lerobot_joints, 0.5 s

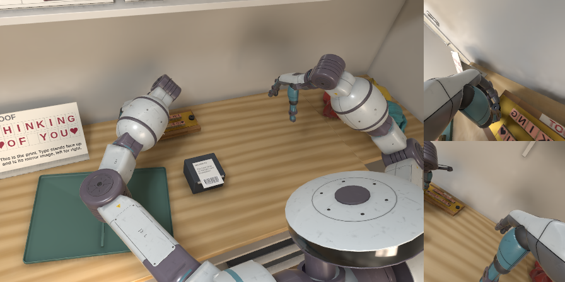R joints 107 55 -40 117 -116 101 -135, 720 -283 245, 0 0 -100, 100 0 0, 119, tips 21 -14 152, 30 130 154, 6 130 155. L joints 117 26 -75 71 41 -107 101, 953 213 48, 1 2 -100, -41 -91 -2, 16, tips 22 -38 153, 34 -75 154, 9 -74 153. Torso joints 276. Base. Camera -13 418 1018, 60 -35 -72, -39 -91 12
{"right_j1.pos": 107.0, "right_j2.pos": 55.2, "right_j3.pos": -40.3, "right_j4.pos": 116.7, "right_j5.pos": -116.2, "right_j6.pos": 101.3, "right_j7.pos": -134.6, "right_grip.pos": 100, "right_thumb_x.pos": 21.3, "right_thumb_y.pos": -13.6, "right_thumb_z.pos": 151.9, "right_index_x.pos": 30.0, "right_index_y.pos": 129.6, "right_index_z.pos": 153.6, "right_middle_x.pos": 5.7, "right_middle_y.pos": 130.3, "right_middle_z.pos": 154.5, "left_j1.pos": 117.0, "left_j2.pos": 25.9, "left_j3.pos": -75.4, "left_j4.pos": 71.1, "left_j5.pos": 40.9, "left_j6.pos": -107.3, "left_j7.pos": 101.0, "left_grip.pos": 13, "left_thumb_x.pos": 21.8, "left_thumb_y.pos": -38.4, "left_thumb_z.pos": 152.7, "left_index_x.pos": 33.6, "left_index_y.pos": -74.7, "left_index_z.pos": 153.5, "left_middle_x.pos": 9.0, "left_middle_y.pos": -74.4, "left_middle_z.pos": 153.3, "t1.pos": 276.3, "forward.pos": 0.0, "left.pos": 0.0, "turn_left.pos": 0.0}

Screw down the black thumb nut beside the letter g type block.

{"right_j1.pos": 107.0, "right_j2.pos": 55.2, "right_j3.pos": -40.3, "right_j4.pos": 116.6, "right_j5.pos": -116.2, "right_j6.pos": 101.3, "right_j7.pos": -134.7, "right_grip.pos": 100, "right_thumb_x.pos": 21.2, "right_thumb_y.pos": -13.5, "right_thumb_z.pos": 151.9, "right_index_x.pos": 30.0, "right_index_y.pos": 129.5, "right_index_z.pos": 153.6, "right_middle_x.pos": 5.7, "right_middle_y.pos": 130.2, "right_middle_z.pos": 154.5, "left_j1.pos": 116.3, "left_j2.pos": 39.6, "left_j3.pos": -76.4, "left_j4.pos": 84.0, "left_j5.pos": 50.9, "left_j6.pos": -73.3, "left_j7.pos": 55.3, "left_grip.pos": 0, "left_thumb_x.pos": 21.6, "left_thumb_y.pos": -42.8, "left_thumb_z.pos": 151.7, "left_index_x.pos": 33.5, "left_index_y.pos": -74.0, "left_index_z.pos": 153.4, "left_middle_x.pos": 9.0, "left_middle_y.pos": -73.9, "left_middle_z.pos": 153.1, "t1.pos": 276.4, "forward.pos": 0.0, "left.pos": 0.0, "turn_left.pos": 0.0}
